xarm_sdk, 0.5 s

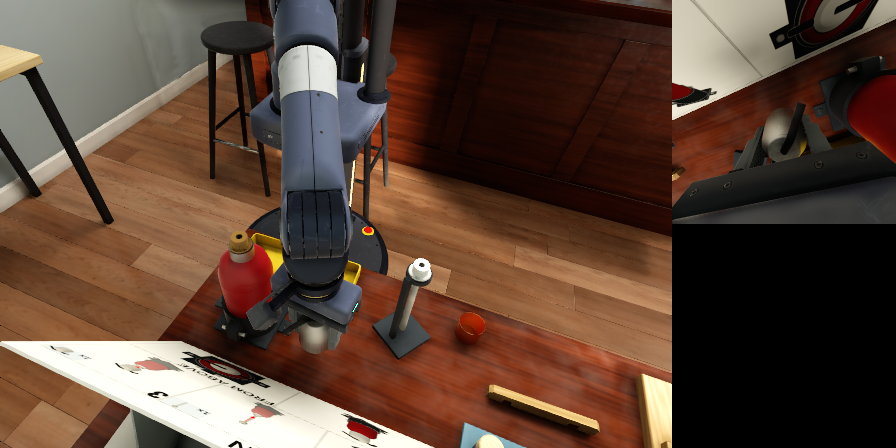R 621 282 65, 0 1 -100, -11 -99 -1, 49. Camera 893 398 590, -67 -23 -71, -36 93 4
arm.set_servo_cartesian([621.4, 281.8, 65.2, -179.6, -0.1, -6.1])
arm.set_gripper_position(379)

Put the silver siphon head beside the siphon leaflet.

arm.set_servo_cartesian([622.2, 285.3, 21.0, -179.7, -0.3, -4.8])
arm.set_gripper_position(303)
